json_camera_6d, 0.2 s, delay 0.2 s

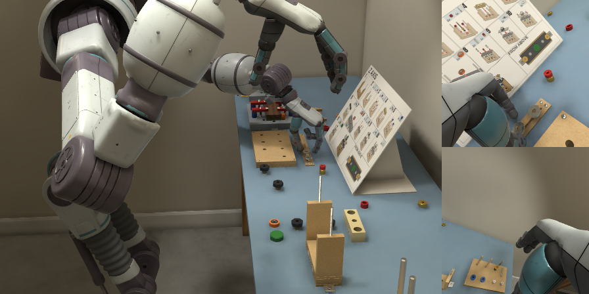R 131 -121 1064, 5 90 43, 97 6 -24, 119, tips 21 -14 152, 30 130 154, 6 130 155. L 289 -1 2020, 2 90 43, -95 -11 29, 17, tips 21 -32 154, 23 -85 155, 8 -54 93. Base. Camera 1696, -3 -91 -42
{"right": {"position": [0.131, -0.121, 1.064], "rotation": [0.244, -0.426, 0.871, 0.969, 0.065, -0.239], "gripper": 0.119, "thumb": [0.021, -0.014, 0.152], "index": [0.030, 0.130, 0.154], "middle": [0.006, 0.130, 0.155]}, "left": {"position": [0.289, -0.001, 2.020], "rotation": [-0.312, 0.413, -0.855, -0.950, -0.112, 0.293], "gripper": 0.017, "thumb": [0.021, -0.032, 0.154], "index": [0.023, -0.085, 0.155], "middle": [0.008, -0.054, 0.093]}, "base": [0.000, 0.000, 0.000]}

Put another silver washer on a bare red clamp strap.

{"right": {"position": [0.131, -0.121, 1.063], "rotation": [0.244, -0.426, 0.871, 0.969, 0.065, -0.239], "gripper": 0.119, "thumb": [0.021, -0.014, 0.152], "index": [0.030, 0.130, 0.154], "middle": [0.006, 0.130, 0.155]}, "left": {"position": [0.289, 0.003, 2.023], "rotation": [-0.312, 0.414, -0.855, -0.950, -0.111, 0.292], "gripper": 0.017, "thumb": [0.021, -0.032, 0.154], "index": [0.023, -0.084, 0.155], "middle": [0.008, -0.054, 0.093]}, "base": [0.000, 0.000, 0.000]}
